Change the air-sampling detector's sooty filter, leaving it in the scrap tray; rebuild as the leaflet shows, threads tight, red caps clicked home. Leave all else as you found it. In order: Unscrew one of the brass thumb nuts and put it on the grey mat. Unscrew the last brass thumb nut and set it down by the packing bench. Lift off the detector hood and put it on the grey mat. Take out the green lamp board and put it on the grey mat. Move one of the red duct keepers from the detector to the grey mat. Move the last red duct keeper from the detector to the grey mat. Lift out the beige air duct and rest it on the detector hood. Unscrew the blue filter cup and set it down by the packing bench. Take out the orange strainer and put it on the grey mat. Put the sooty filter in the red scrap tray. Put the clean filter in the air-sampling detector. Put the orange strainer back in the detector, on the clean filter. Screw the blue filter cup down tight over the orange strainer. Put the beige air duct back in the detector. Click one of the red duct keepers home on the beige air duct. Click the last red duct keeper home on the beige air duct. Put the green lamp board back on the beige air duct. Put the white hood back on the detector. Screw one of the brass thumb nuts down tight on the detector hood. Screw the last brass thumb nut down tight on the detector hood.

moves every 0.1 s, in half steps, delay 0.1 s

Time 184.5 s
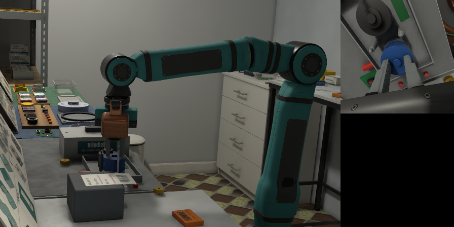C510 R468593593500600501597500526025

R500498500500354500500
R502500501500354500500
R503500500500354500500
R503500501500362500500
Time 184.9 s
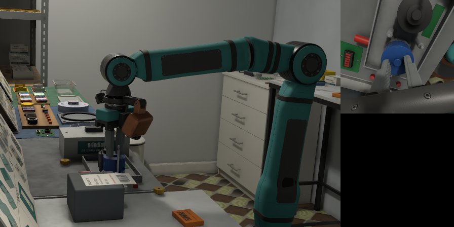C510 R468593593499600500546500589025

R502500499500400500500
R502500502500444500500
hold
hold
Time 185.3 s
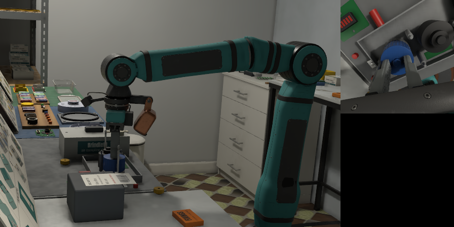C510 R468593593500600500494500600025

hold
hold
R502498500500500500475
hold
hold
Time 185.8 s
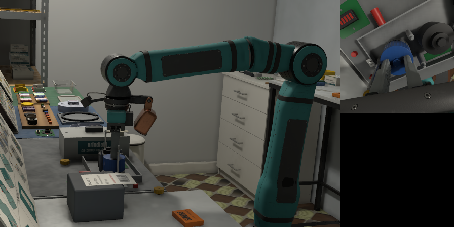C510 R468593593500600500493500600014

hold
R502498500500526500500
R502498500500570500500
R502498500500612500500
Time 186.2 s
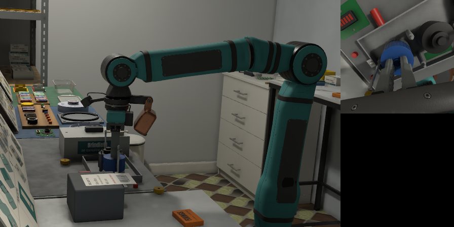C510 R468593593500600500505500600013

R502498500500636500500
R500498502500644500500
R501498502500646500500
R501498502500646500500
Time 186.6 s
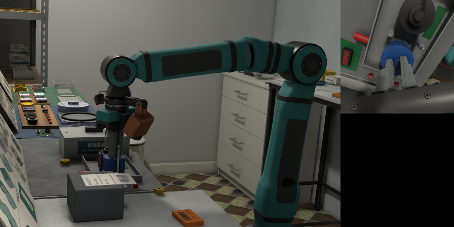C510 R468593593500600500575500566013

R501498501500646500500
R502498501498646499500
R502498501498646499500
R502498502498646500500
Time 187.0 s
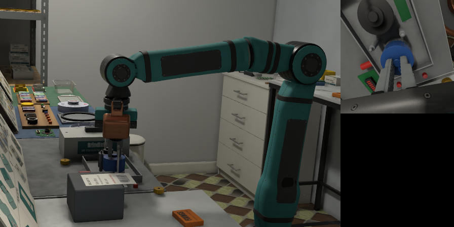C510 R468593593500600500599500489013

R502498502500646500500
R503498501500646500500
R503498501500648500500
R503498500500648500500
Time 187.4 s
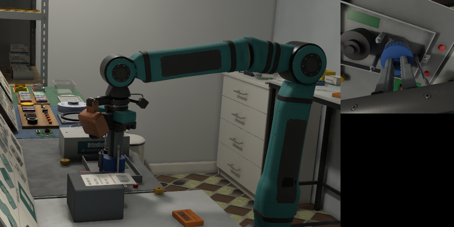C510 R468593593500600500559500419013

R502498501500648500500
R502498501500646500500
R502498500500646500500
R502498500500646500500
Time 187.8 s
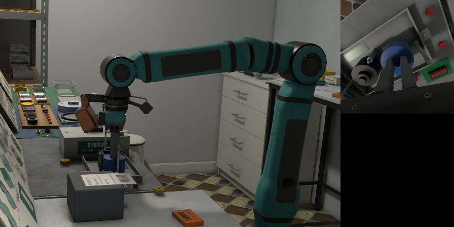C510 R468593593500600500469500405013

R502498502500646500500
R503498501500646500500
R503498500500646500500
R503498500500646500500
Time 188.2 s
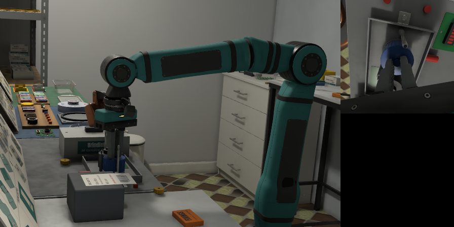C510 R468593593500600500414500450013

R503498499500646500500
R502498501500646500500
R502498500498648500500
R502498500498648500500
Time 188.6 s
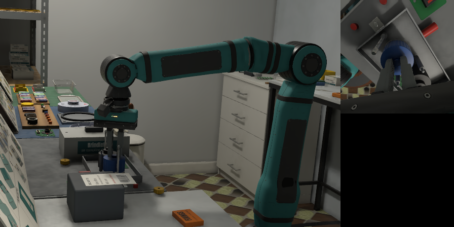C510 R468594593500600500405500530013

R502498499500648500500
R502498499500622500500
R501498501500576500500
hold
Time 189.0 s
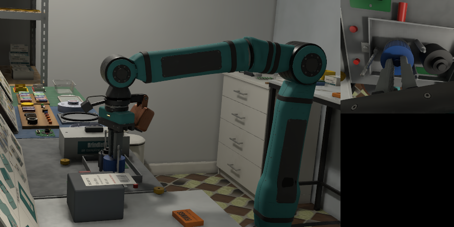C510 R468594593500600500448500585013

hold
hold
hold
R502496501500456500512
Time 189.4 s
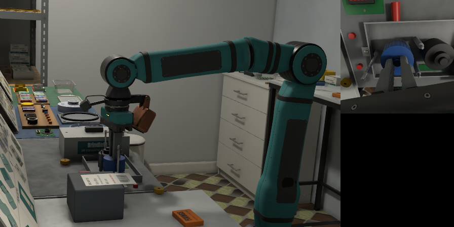C510 R468594593500600500451500587013

R502496501500412500500
R502496501500376500500
R501496498500364500500
R502496499500362500500
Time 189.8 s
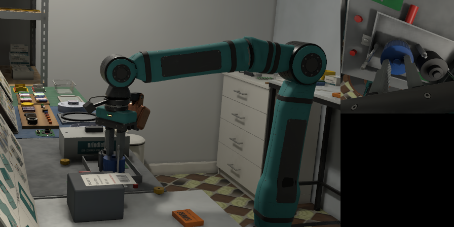C510 R468593593500600500412500547025

R502496499500360500500
R502496501501360502500
R502496502500360502500
R502496500500360502500
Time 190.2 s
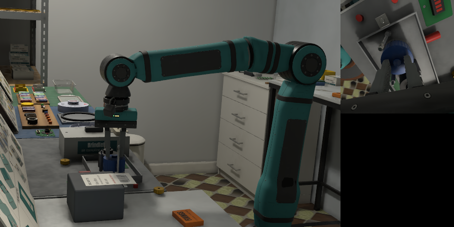C510 R468593593500600500405500470025

R502496501500368500500
R502496501500406500500
R502496501500448500500
hold
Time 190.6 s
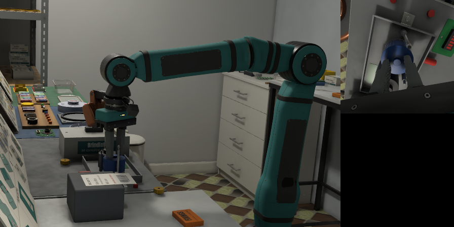C510 R468593593500600500438500421025

hold
hold
hold
R503498500500500500540
R503498500500500500540
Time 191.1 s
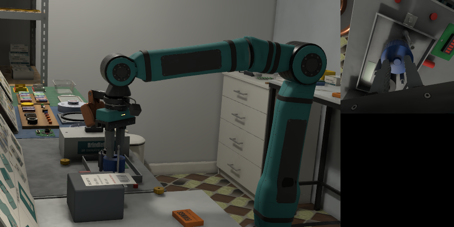C510 R468593593500600500440500420027

R503498500500500500540
R503498500500500500521
hold
hold
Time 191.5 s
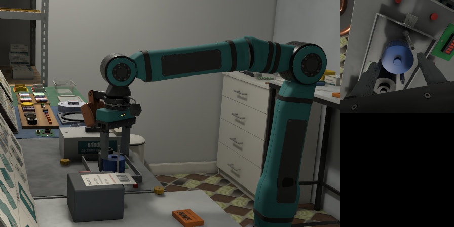C510 R468593593500600500440500420070

R500504500
R500512500
R500518500
R503520500
R503516500
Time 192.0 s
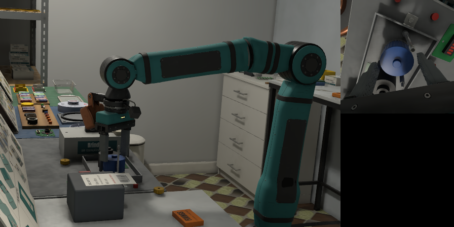C510 R468595593500600500440500420070

hold
hold
hold
hold
R501498502500500500482
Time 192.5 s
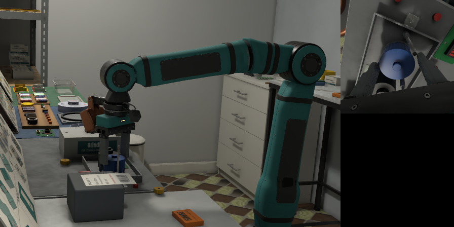C510 R468597593500600500440500420070

hold
hold
hold
R501498502500526500500
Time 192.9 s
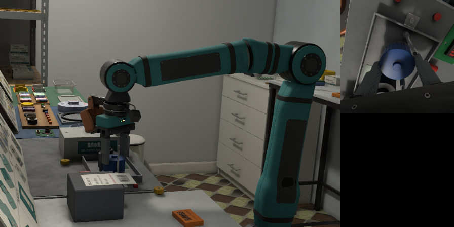C510 R468597593500600500440500420059

R501498502500570500492
R501498502500610500500
R501498501500634500500
R502496501500642500500
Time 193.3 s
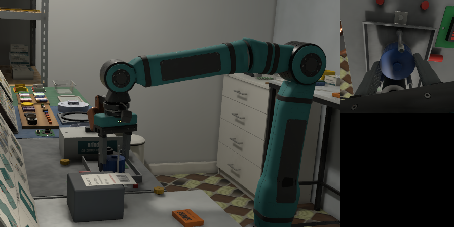C510 R468597593500600500409500458059

R502496501500644500500
R502496500500620500500
R502496500500578500500
hold
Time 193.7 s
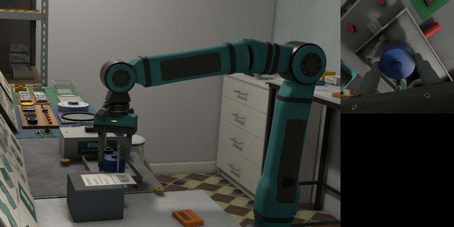C510 R468597593500600500403500523060

hold
hold
hold
R502498501500504500510
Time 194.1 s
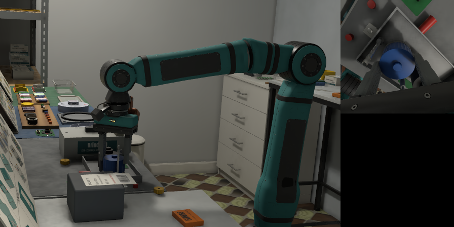C510 R468597593500600500404500529059

R502498501500504500509
hold
hold
hold
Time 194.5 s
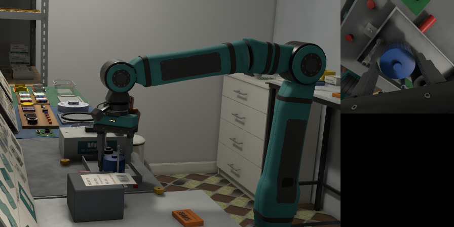C510 R468597593500600500405500531068

hold
R500480500
R501458502
R501426508501498502500
R500404521500494500500
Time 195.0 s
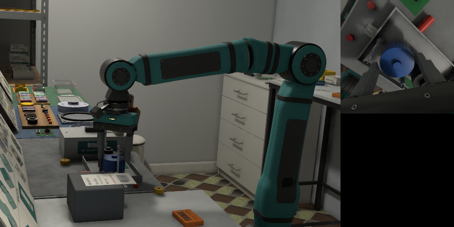C510 R468593593500600500405500531068

R499402549500486500500
R496416581500478500470
R493444610500470500500
R492470628500464500500
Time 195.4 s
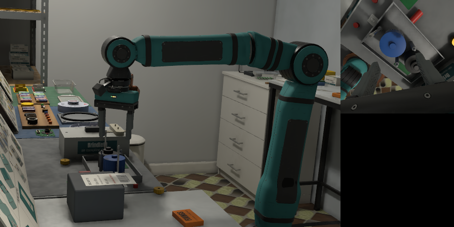C510 R467578602500600500403500523044

R490488637502462500500
R491498639502462500500
R492500639502462502500
R490500639502462502500
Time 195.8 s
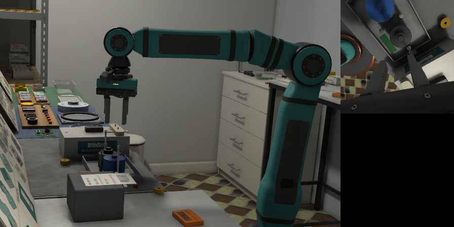C510 R466576624500600499400500502038

R491500636502462502500
R492500628502464500500
R493502612502468500500
R494502592502474500500
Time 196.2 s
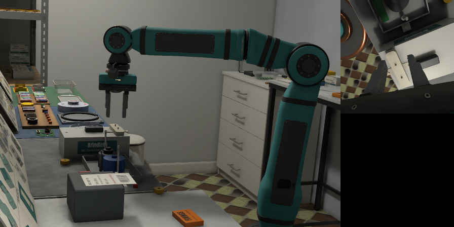C510 R464576645500600499402500481038

R496510565502482500500
R500516541502488500500
R500520521
R502516509
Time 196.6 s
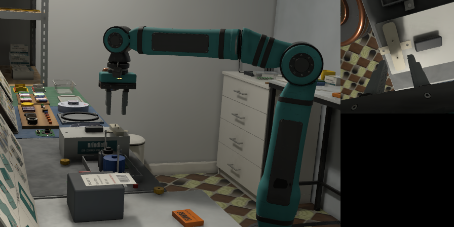C510 R463578656500600499404500470038

hold
R502504501
hold
hold
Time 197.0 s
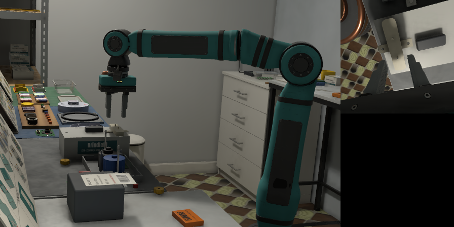C510 R463580657500600500405500470038

hold
R502510501
R502522501
R502534501
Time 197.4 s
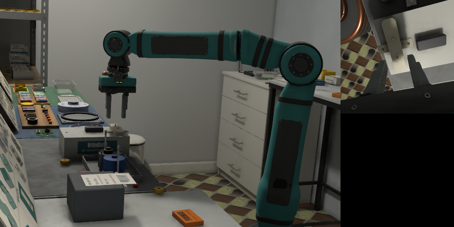C510 R463581657500600500405500470038

R503536499
R503532499
R503528499
R503520499
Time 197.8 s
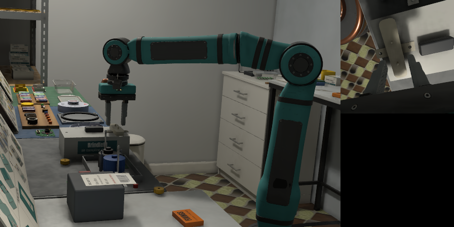C510 R463587657500600500405500470038

R500512500
R502506501
hold
hold
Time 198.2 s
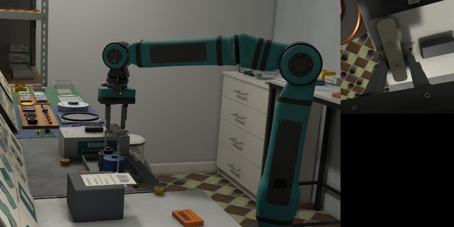C510 R463589657500600500405500470038

R503498499500500500462
hold
hold
hold
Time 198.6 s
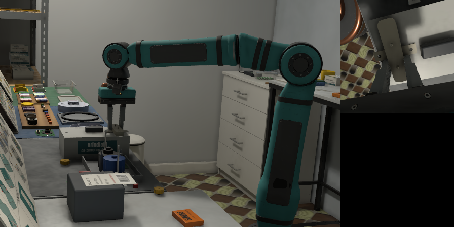C510 R463589657500600500405500470025

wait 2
R503480499
R503460497
R503432484
R503416463
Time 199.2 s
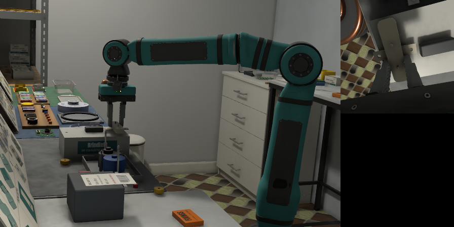C510 R463584656500600500405500470025

R503428430
R502452400
R503478377
R505490365
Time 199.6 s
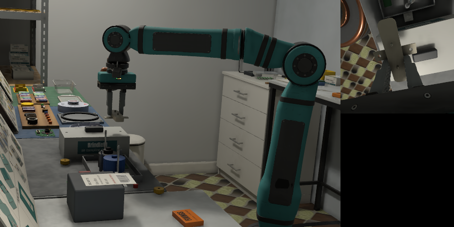C510 R463575642500600501405500470025

R506496359
R506500359
R504512367
R504528380
